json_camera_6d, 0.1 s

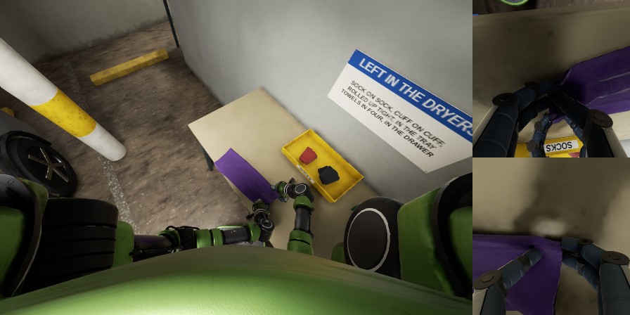R 238 213 986, -5 42 91, 76 61 -24, 25, tips 0 -21 146, 12 21 146, -12 21 146. L 155 269 944, 31 13 94, -44 -86 27, 0, tips 0 6 146, 12 -6 147, -12 -6 147. Base. Head 0 63. Camera 1814, 0 -45 -89
{"right": {"position": [0.238, 0.213, 0.986], "rotation": [0.653, -0.676, 0.343, 0.756, 0.609, -0.240], "gripper": 0.025, "thumb": [0.000, -0.021, 0.146], "index": [0.012, 0.021, 0.146], "middle": [-0.012, 0.021, 0.146]}, "left": {"position": [0.155, 0.269, 0.944], "rotation": [-0.843, 0.497, 0.206, -0.440, -0.858, 0.266], "gripper": 0.000, "thumb": [0.000, 0.006, 0.146], "index": [0.012, -0.006, 0.147], "middle": [-0.012, -0.006, 0.147]}, "base": [0.000, 0.000, 0.000], "head": [0.000, 1.100]}

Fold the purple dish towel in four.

{"right": {"position": [0.235, 0.212, 0.988], "rotation": [0.653, -0.676, 0.342, 0.755, 0.619, -0.217], "gripper": 0.017, "thumb": [0.000, -0.016, 0.146], "index": [0.012, 0.018, 0.147], "middle": [-0.012, 0.017, 0.146]}, "left": {"position": [0.155, 0.269, 0.944], "rotation": [-0.843, 0.497, 0.207, -0.440, -0.858, 0.266], "gripper": 0.000, "thumb": [0.000, -0.019, 0.131], "index": [0.012, 0.013, 0.137], "middle": [-0.012, 0.013, 0.137]}, "base": [0.000, 0.000, 0.000], "head": [0.001, 1.099]}
